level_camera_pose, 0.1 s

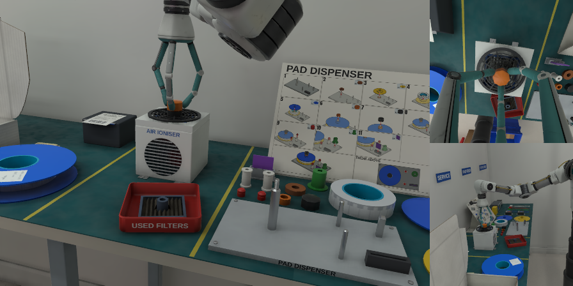R -85 193 860, 0 100 1, 79 1 -61, 34, tips 0 -24 199, 21 10 200, -21 11 199. Base. Camera 362, 2 32 95, 100 -6 0
R479548465500600501579501439034t500500500i500500500m500500500 B500500500

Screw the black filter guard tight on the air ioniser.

R479548465501600500590500456036t500499500i501502500m499501500
